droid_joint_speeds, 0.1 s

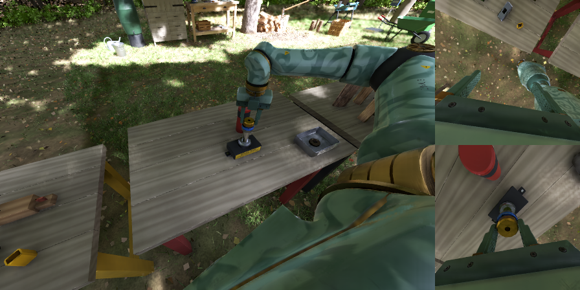R joints 119 73 -113 109 -118 102 -132, 449 -394 172, 0 0 -100, -72 -70 0, 43. L joints 126 -8 64 96 -3 149 18, 332 482 447, 0 0 -100, 0 -100 0, 110. Torso joints 280. Base. Head -34 49. Camera 155 -45 532, 54 -37 -75, -56 -83 0

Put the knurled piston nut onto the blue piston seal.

[-0.20, 0.03, 0.25, -0.01, -0.06, 0.09, 2.10, 0.72, 0.01, 0.00, 0.00, -0.01, -0.01, 0.00, 0.00, 0.00, -0.002, 0.000, 0.000, 0.00, 0.00, 0.00]
